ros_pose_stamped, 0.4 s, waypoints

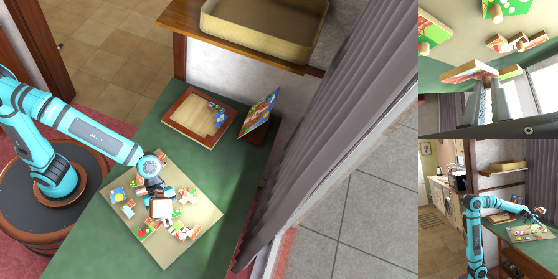R 675 -243 93, 40 -65 -64, 85 53 0, 10. Camera 782 -594 1239, 0 54 -84, 99 13 8
pose: {position: {x: 0.6751, y: -0.2432, z: 0.0931}, orientation: {x: 0.438, y: 0.793, z: -0.207, w: 0.369}}
gripper: {position: 0.0095}

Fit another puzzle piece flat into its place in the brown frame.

pose: {position: {x: 0.6877, y: -0.0755, z: 0.0938}, orientation: {x: 0.228, y: 0.879, z: -0.104, w: 0.406}}
gripper: {position: 0.0004}
